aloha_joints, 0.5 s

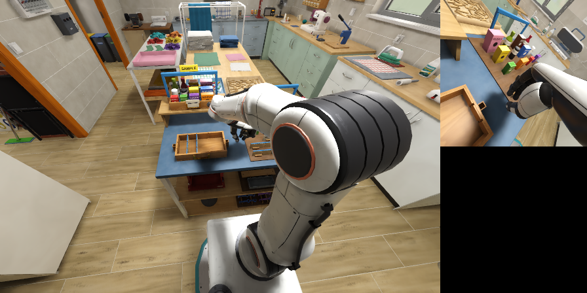R joints -12 3 121 -64 64 85, 555 -21 109, 1 -2 -100, 47 -88 2, 14, tips 21 49 177, 34 84 178, 9 84 178, -14 57 93, -30 56 84. Torso joints 484. Base. Camera 18 148 686, 64 -7 -76, -11 -99 0
[-0.217, 0.056, 2.107, -1.118, 1.126, 1.476, 0.10, 0.021, 0.049, 0.177, 0.034, 0.084, 0.178, 0.009, 0.084, 0.178, -0.014, 0.057, 0.093, -0.030, 0.056, 0.084, 0.484, 0.000, 0.000, 0.000]

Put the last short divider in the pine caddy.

[0.170, -0.087, 2.264, -0.922, 0.590, 1.022, 0.09, 0.022, 0.049, 0.177, 0.034, 0.084, 0.178, 0.009, 0.084, 0.178, -0.014, 0.057, 0.093, -0.030, 0.055, 0.084, 0.484, 0.000, 0.000, 0.000]
